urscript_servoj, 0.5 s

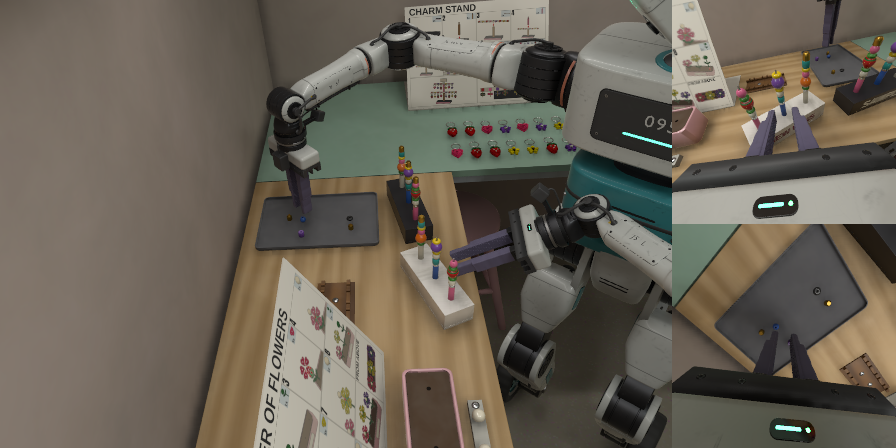R joints 103 87 -108 76 -88 84 -1, 379 -622 74, 0 0 -100, 17 99 1, 23. L joints 73 0 -108 116 4 -63 -95, 341 -229 86, 50 -73 -48, -83 -56 0, 30. Torso joints 334. Base. Camera 1020 138 864, -53 -54 -66, -66 75 -9
servoj([1.7897, 1.5110, -1.8922, 1.3342, -1.5289, 1.4730, -0.0115]) # right
rq_move(210) # right
servoj([1.2679, 0.0073, -1.8898, 2.0185, 0.0689, -1.1066, -1.6604]) # left
rq_move(196) # left
set_torso([0.334])
set_base([0.000, 0.000, 0.0000])

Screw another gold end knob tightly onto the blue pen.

servoj([1.8223, 1.4125, -2.0651, 1.0640, -1.4210, 1.3709, -0.5215]) # right
set_base([0.000, 0.000, -0.0001])
